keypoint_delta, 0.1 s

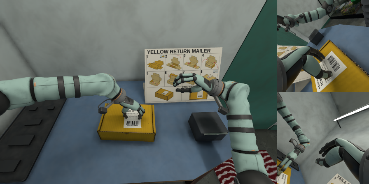R 147 316 365, -86 47 18, -46 -88 10, 16, tips 12 25 105, 18 53 105, 3 54 106. L -25 466 337, -1 100 2, -100 -1 1, 44, tips 12 -11 104, 17 -67 105, 3 -68 105. Base. Head 0 35. Camera 1363, 0 68 73, 100 0 0

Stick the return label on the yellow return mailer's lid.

R500499498502504499497496500t500500500i500500500m500500500 L499503473504500499495500499t500499500i500500500m500500500 B500500500
